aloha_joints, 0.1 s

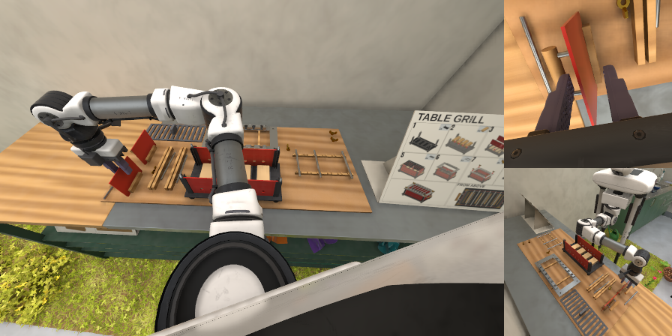R joints 14 100 -87 95 -80 92 -79, 677 301 91, 0 0 -100, -32 -95 0, 32. Torso joints 613. Base. Head -16 53. Camera 242 -21 536, 58 -17 -80, -28 -96 0
[0.239, 1.747, -1.524, 1.662, -1.390, 1.604, -1.382, 0.29, 0.613, 0.000, 0.000, 0.000, -0.280, 0.921]

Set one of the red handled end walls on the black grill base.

[0.240, 1.745, -1.527, 1.665, -1.393, 1.600, -1.381, 0.27, 0.613, 0.000, 0.000, 0.000, -0.278, 0.920]
